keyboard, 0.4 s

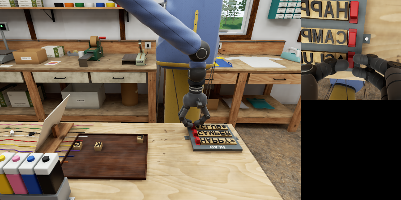R 211 513 763, 3 100 -4, -100 3 2, 7, tips 0 -16 159, 15 14 160, -15 14 160. Base. Camera 554, 0 44 90, 100 0 0

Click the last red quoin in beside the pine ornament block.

> r10 x7 index 0 -1 -1 middle 0 -1 -1
